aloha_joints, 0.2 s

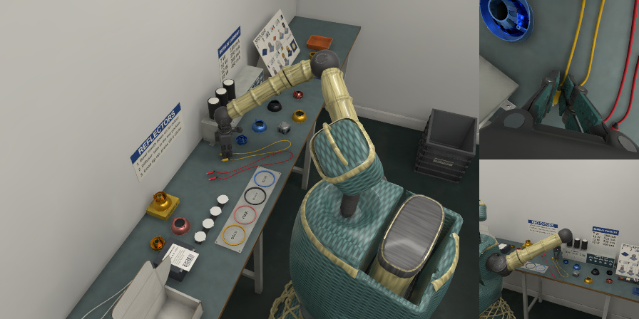R joints 124 40 39 103 -68 -60 4, 750 -267 18, 0 0 -100, -66 75 0, 11. Torso joints 524. Base. Camera -127 686 1322, 44 -53 -72, -79 -61 -5
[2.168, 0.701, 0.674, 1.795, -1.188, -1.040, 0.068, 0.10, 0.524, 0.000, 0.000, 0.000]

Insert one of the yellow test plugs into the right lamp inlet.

[2.182, 0.701, 0.673, 1.798, -1.177, -1.050, 0.069, 0.00, 0.524, 0.000, 0.000, 0.001]
